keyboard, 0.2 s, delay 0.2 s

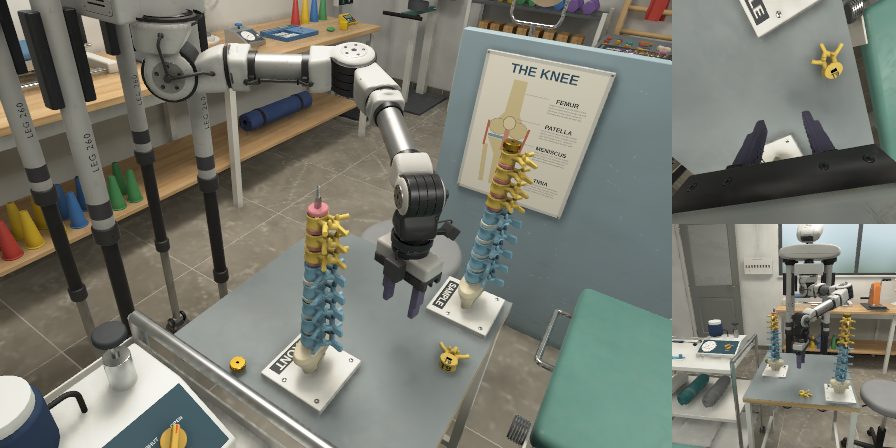R 149 574 613, 0 100 1, 67 0 -74, 50. Base. Camera 1407, 3 56 83, 100 -5 0

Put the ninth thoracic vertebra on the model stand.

> d33 f18 s15 q4
